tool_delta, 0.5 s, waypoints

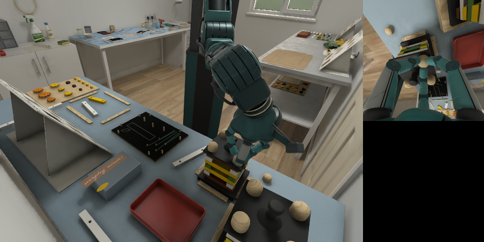R 160 342 334, -2 99 11, -100 -1 -9, 17, tips 0 -17 153, 14 8 153, -15 9 153. Base. Camera 501, 2 58 81, 100 -3 0

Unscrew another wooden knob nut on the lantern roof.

R500501494500499534498t500499499i500499499m500499500 B500500500
